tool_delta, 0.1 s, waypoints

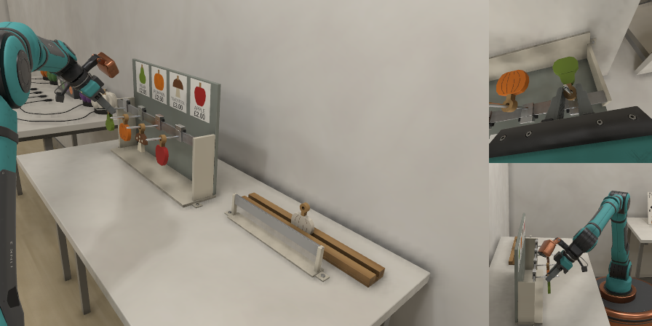R -439 326 1210, 49 77 42, -65 0 76, 22. Camera 1271, 3 38 93, 100 -7 0

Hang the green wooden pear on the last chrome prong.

R499501501500499500478
